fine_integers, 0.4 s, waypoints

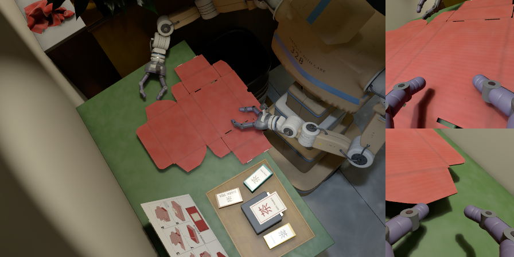R 544 -459 913, 79 50 -36, 61 -71 36, 42, tips 0 -33 146, 0 25 146. L 337 -135 884, 40 -86 -31, -89 -29 -36, 56, tips 0 36 146, 0 -37 147. Base. Camera 737 372 2549, -13 -34 -93, -73 66 -14
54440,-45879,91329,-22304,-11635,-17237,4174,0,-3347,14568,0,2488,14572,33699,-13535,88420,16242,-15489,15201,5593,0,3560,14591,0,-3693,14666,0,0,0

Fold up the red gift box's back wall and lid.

54562,-45983,91117,-22334,-11628,-17210,4023,0,-2966,14577,0,2851,14683,34068,-13487,87531,16414,-15731,15286,6057,0,4060,14691,0,-3655,14712,9,-3,1
